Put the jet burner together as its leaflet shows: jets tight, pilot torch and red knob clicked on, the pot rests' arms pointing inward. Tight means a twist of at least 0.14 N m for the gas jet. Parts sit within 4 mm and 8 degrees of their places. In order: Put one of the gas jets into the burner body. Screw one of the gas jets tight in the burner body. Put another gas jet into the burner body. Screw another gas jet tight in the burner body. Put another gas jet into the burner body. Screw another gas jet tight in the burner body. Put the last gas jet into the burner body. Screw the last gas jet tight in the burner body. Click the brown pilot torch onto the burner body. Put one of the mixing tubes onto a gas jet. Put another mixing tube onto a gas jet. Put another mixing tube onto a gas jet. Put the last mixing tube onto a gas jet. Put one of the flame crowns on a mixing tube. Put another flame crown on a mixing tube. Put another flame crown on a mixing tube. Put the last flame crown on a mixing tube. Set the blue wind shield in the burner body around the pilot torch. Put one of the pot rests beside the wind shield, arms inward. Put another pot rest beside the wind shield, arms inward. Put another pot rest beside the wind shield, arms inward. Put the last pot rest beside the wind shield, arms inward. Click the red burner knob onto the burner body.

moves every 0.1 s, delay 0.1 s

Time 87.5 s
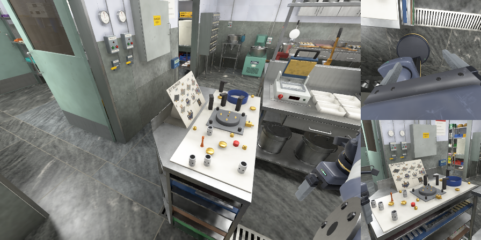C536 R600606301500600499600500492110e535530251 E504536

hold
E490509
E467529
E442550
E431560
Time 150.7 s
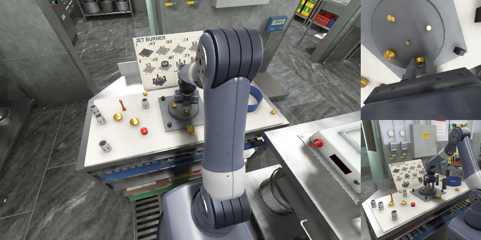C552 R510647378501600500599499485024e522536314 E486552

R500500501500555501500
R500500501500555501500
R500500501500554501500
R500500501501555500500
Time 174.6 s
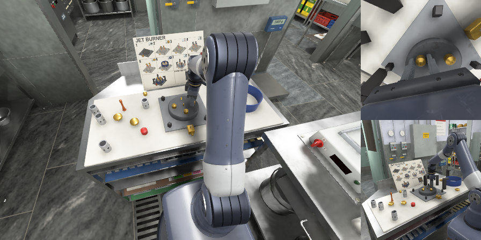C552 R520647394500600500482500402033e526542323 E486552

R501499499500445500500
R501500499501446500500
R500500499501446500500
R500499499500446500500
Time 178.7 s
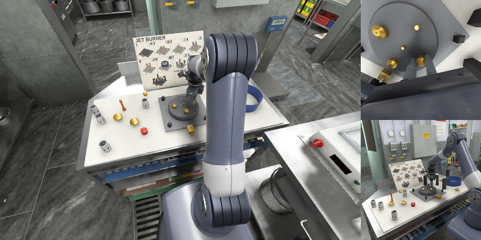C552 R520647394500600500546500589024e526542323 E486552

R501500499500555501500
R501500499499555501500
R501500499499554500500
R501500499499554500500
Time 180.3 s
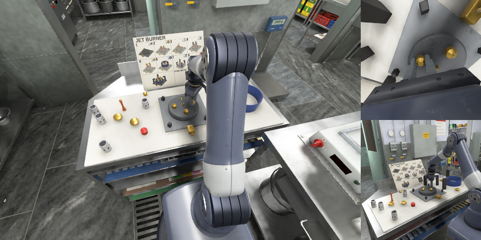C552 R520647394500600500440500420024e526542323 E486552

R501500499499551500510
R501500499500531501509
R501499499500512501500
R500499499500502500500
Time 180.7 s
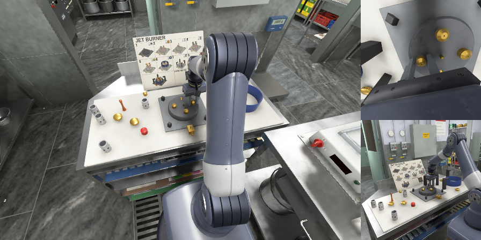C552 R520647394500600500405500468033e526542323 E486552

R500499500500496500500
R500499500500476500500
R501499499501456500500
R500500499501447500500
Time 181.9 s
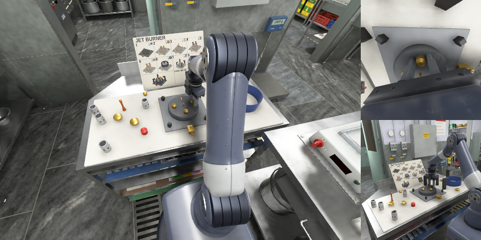C552 R520647394500600499561500420033e526542324 E486552

R501499499501446500500
R501499499500445500500
R500499499500445500500
R500500500500445500500
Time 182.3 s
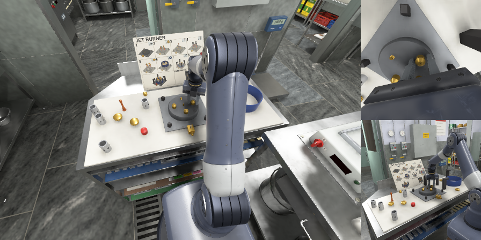C552 R520647394500600500600500491033e526542323 E486552

R501500500501446500500
R501499499501446500500
R501499499501445499500
R500499499500445499500
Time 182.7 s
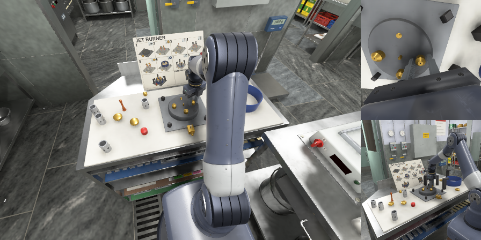C552 R520647394500600500574500567033e526542323 E486552

R500500499500446500500
R500500500500446500500
R501499499501445500500
R500499499501445500500
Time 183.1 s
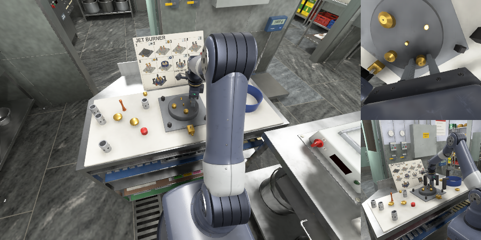C552 R520647394500600500501500600033e526542324 E486552

R500499499501446500500
R500500500500446500500
R501499499500446500500
R501499499501446500500
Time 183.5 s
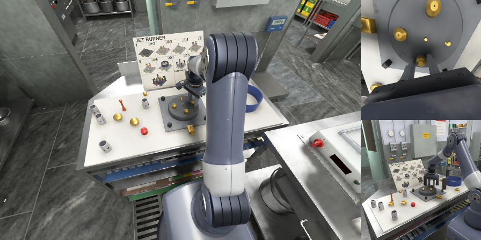C552 R520647394500600500427500568033e526542323 E486552

R501499499501449500500
R500500499500469500500
R500500500500489500500
hold
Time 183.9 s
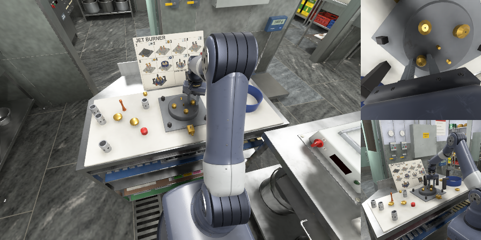C552 R520647394500600500401500516033e526542323 E486552

R501499499500500500467
hold
hold
hold
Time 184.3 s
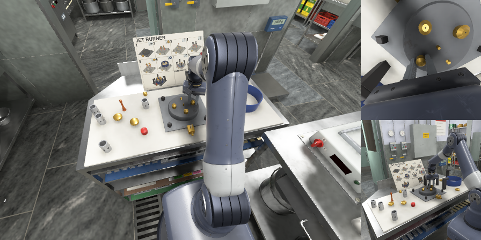C552 R520647394500600500401500516024e526542323 E486552

hold
hold
R501499499500523500500
R501499499500546500500
R501499499500553500500
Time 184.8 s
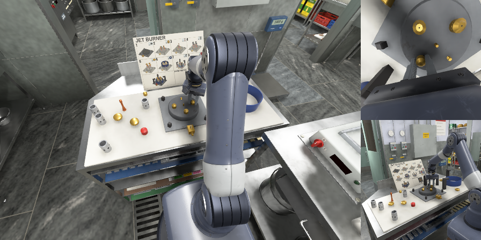C552 R520647394500600500408500539024e526542323 E486552

R501499499500554500500
R501499499499555500500
R501499499499555500500
R502499499500555500500
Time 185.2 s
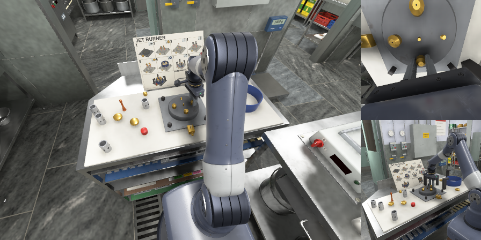C552 R520647394500600500466500594024e526542323 E486552

R502499499500555500500
R502499499499555500500
R501499499499555500500
R501499499499555501500
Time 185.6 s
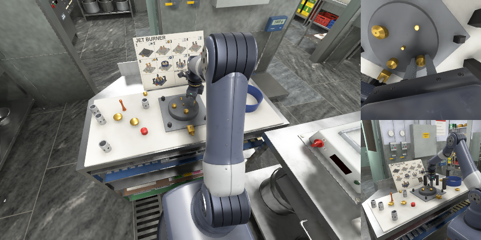C552 R520647394500600500546500589024e526542323 E486552

R501499499500554501500
R501499498499554500500
R501499498499555500500
R501499498499555500500
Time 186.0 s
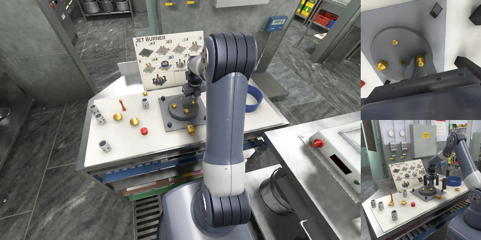C552 R520647394500600500596500526024e526542323 E486552

R501499498500555501500
R501499498500555501500
R501499499499554501500
R501499499499554501500
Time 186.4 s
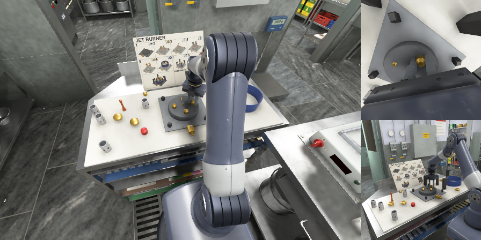C552 R520647394500600500584500446024e526542323 E486552

R501499499500555501500
R501499499500556500500
R501499499500555500500
R501499499500554500500
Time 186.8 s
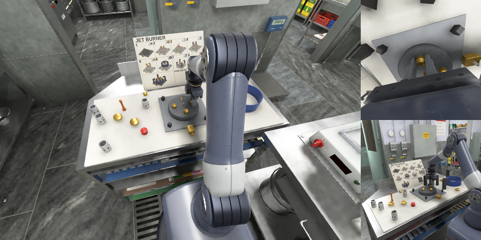C552 R520647394500600500517500401024e526542324 E486552

R501499499500554500500
R501499499500555501500
R501499499499555501500
R501499499499555500500
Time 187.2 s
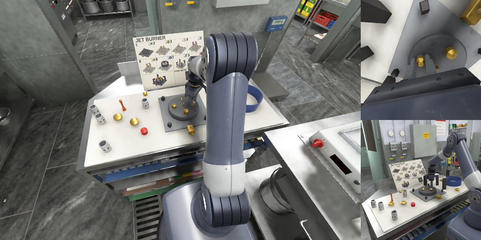C552 R520647394500600500439500421024e526542323 E486552

R501499499499551500510
R501499499500531500509
R501499499500511500500
R500500499
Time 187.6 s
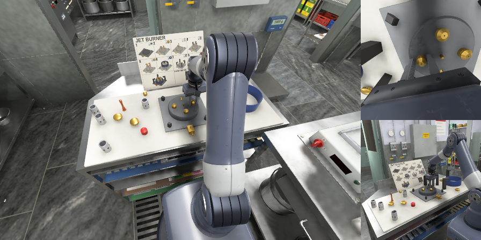C552 R520647394500600500405500468033e526542323 E486552

R500500499500496500500
R500499499500477500500
R500499499500456500500
R500500500500446500500
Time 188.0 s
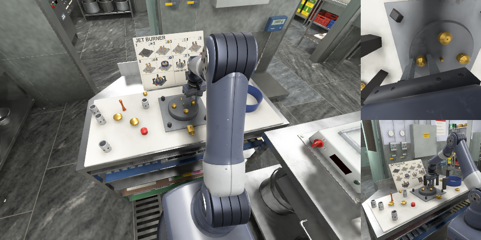C552 R520647394500600500415500447033e526542323 E486552

R500500500501446500500
R501499499501445500500
R501499499500445500500
R501499499500446500500
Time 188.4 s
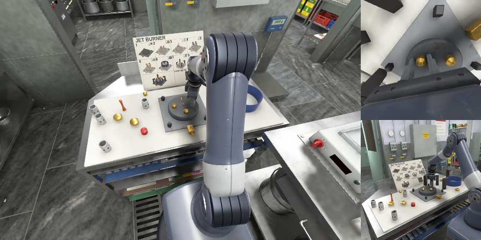C552 R520647394500600500482500402033e526542324 E486552

R500499499500446500500
R500499499501445500500
R500500500501446500500
R501500499500445500500
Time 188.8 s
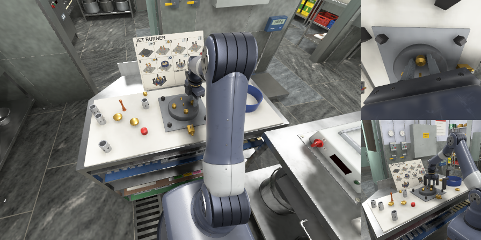C552 R520647394500600500560500420033e526542324 E486552

R501499499500445500500
R501499500501445500500
R500499500501445500500
R500500499500446499500
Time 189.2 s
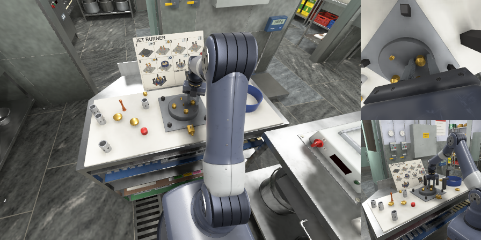C552 R520647394500600500600500491033e526542324 E486552

R500499499500446499500
R501499499501445500500
R501499499501446500500
R501500499500445500500
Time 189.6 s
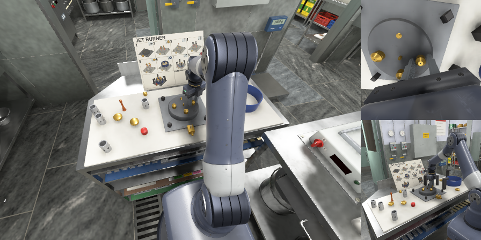C552 R520647394500600500574500567033e526542324 E486552

R500500499500445500500
R500499500500445500500
R500499500501450500500
R500500499501468500500
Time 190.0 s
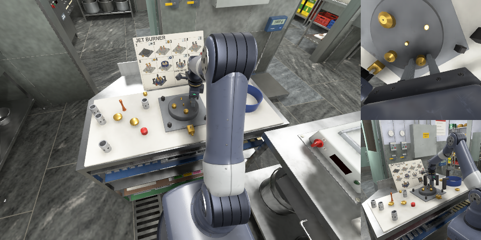C552 R520647394500600500502500600033e526542324 E486552

R501499499
hold
R501499499500500500467
hold
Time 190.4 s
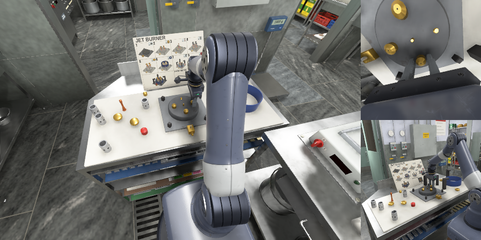C552 R520647394500600500483500599033e526542324 E486552

hold
hold
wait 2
R500500499500521500500
R500500499499542500500
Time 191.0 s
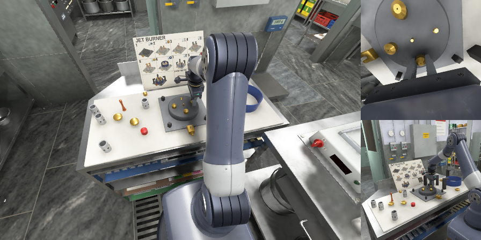C552 R520647394500600500483500599024e526542323 E486552

R500500499499549500500
R500500499500550500500
R500500499500551500500
R500500499499551501500
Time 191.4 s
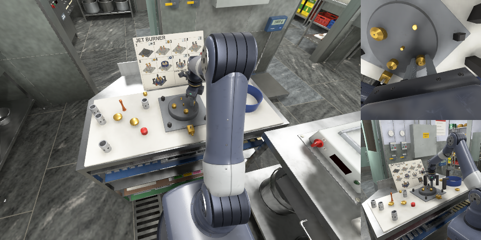C552 R520647394501600500550500587024e526542324 E486552

R500500499500551501500
R501500499500551501500
R501500500499550501500
R501500500499550500500
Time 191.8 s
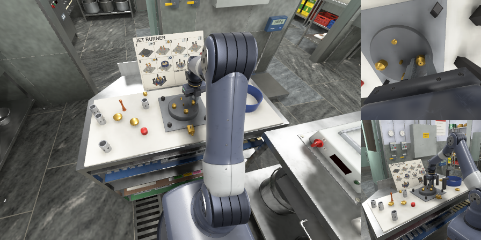C552 R520647394500600500596500528024e526542323 E486552

R501500500500550500500
R501500500500551500500
R501500500500550500500
R501500500500549500500
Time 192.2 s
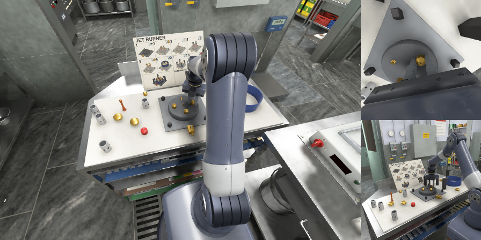C552 R520647394500600499589500454024e526542324 E486552

R502500500500537500500
R502500499500524500500
R502500499500519500500
R502500499500518500500
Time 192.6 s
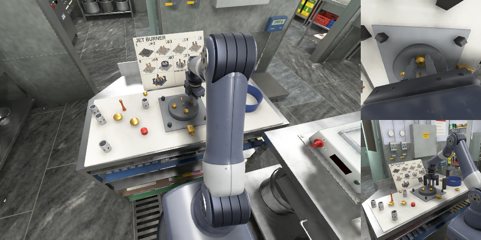C552 R520647394500600500551500414024e526542324 E486552

R502500499500517500500
R502500499500517500500
R502500499500517500500
R502500499500518500500
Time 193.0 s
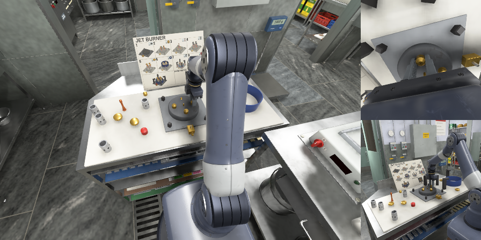C552 R520647394500600500526500403024e526542324 E486552

R502500499500517500500
R502500499500517500500
R502500499500518500500
R502500499500518500500
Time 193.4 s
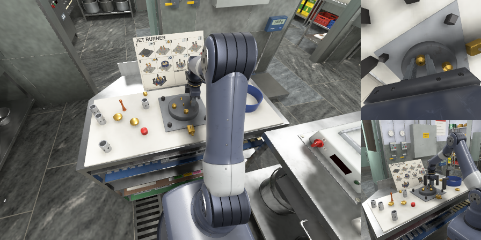C552 R520647394500600500499500400024e526542324 E486552

R502499499500517500500
R502499499500517500500
R502499499500517500500
R502499499500518500500
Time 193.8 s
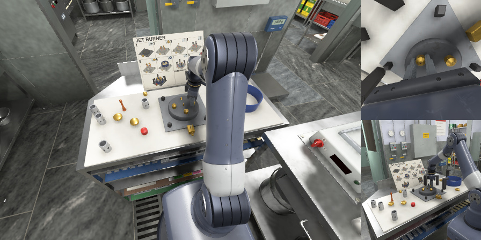C552 R520647394500600500473500404024e526542324 E486552

R502499499500518500500
R502499498500517500500
R502499498500513500500
R502499499499509500500
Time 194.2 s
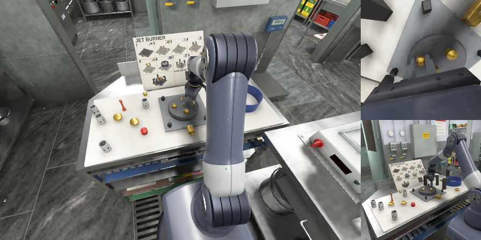C552 R520647394500600501449500414024e526542323 E486552

R501499499499506500500
R500499499501499500500
hold
R501499499500498500500
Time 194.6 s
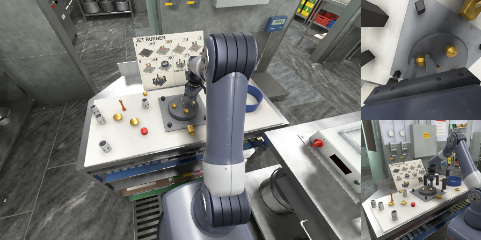C552 R520647394500600500442500418024e526542324 E486552

hold
hold
R501499499500499500510
R500499499500499500509
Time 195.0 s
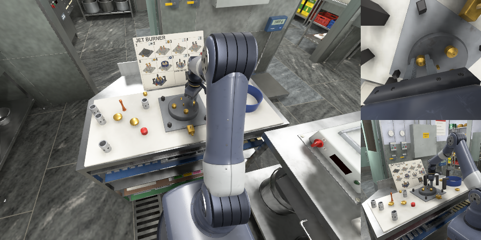C552 R520647394500600500444500417025e526542323 E486552

hold
hold
R501498500
R500492500
R496483501
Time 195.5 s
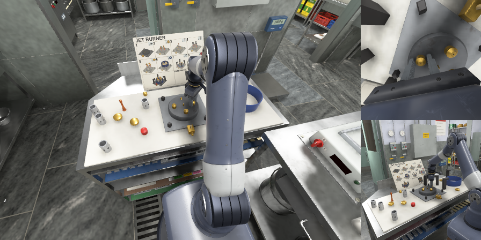C552 R520647394500600500444500417033e526542323 E486552

R487473505
R477468509500499500509
R465471513501494501500
R458479516501489502500
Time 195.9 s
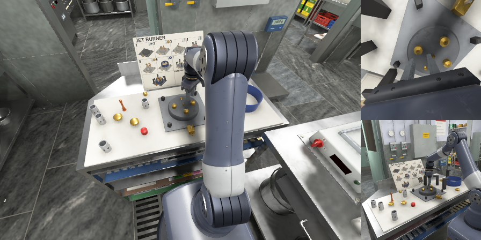C552 R514637397500600501445500417036e524540321 E486552

R455487518501486503500
R454492519501484504500
R453495518501483504500
R454498517502483504500
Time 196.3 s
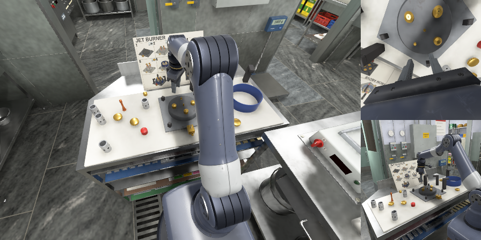C552 R495630405496600502463500407042e517545326 E486552

R454500518502483504500
R455502518501484504500
R454506518500484504500
R453510517500484504500
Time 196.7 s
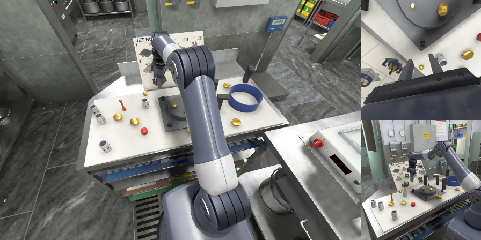C552 R475630413490600501487500401042e508555334 E486552

R457517516501485504500
R461523515501487503500
R471528511500492502500
R482530507500496501500
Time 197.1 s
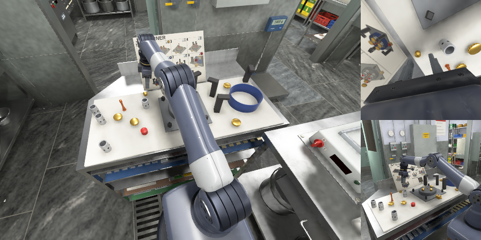C552 R455637421486599498510500400042e498575344 E486552

R492523503
R498514501
R501505500
hold
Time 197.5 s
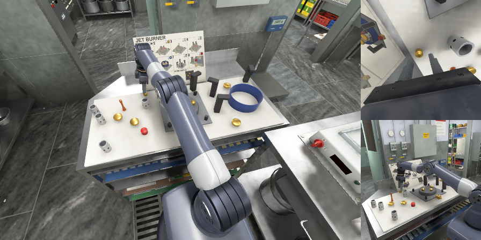C552 R450648423485599498514500401042e495585348 E486552

hold
R501499499
hold
R500503500
R500508502
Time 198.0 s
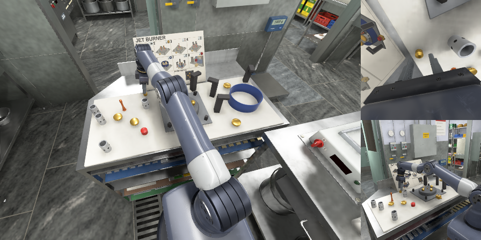C552 R450648423485599498513500401042e495585348 E486552

R500514502
R500516501
R501514500
R501510499
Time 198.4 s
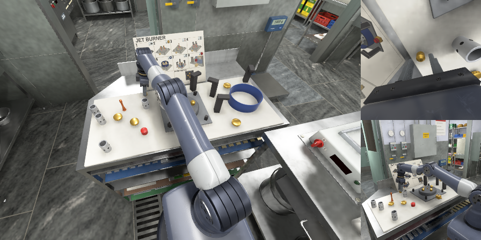C552 R450654424485599498513500401042e494589349 E486552

R501505499
hold
hold
R501499499500500501460
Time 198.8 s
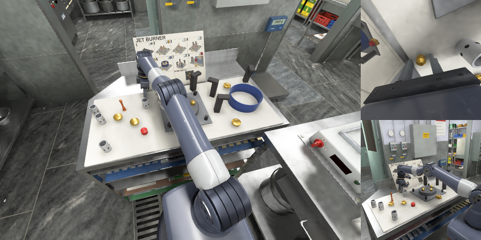C552 R450657424485599498513500401042e494589349 E486552

R501499499500500501460
R501499499500500500463
R501499500
hold
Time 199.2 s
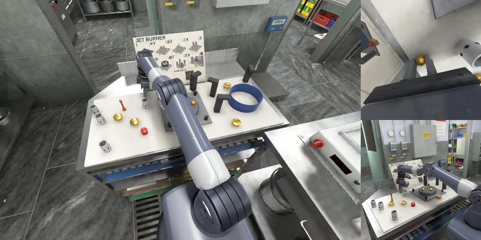C552 R450657424484599498513500401024e494589349 E486552

hold
hold
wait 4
R502499499
hold
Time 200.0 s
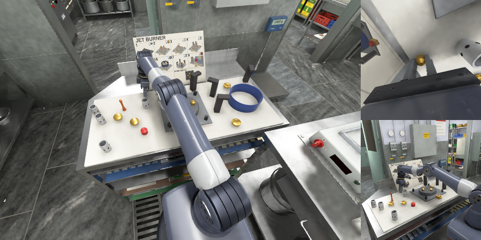C552 R450657424484599498513500401024e494590349 E486552

hold
R501498499
R502491499
R504482498
R514472494501498500500
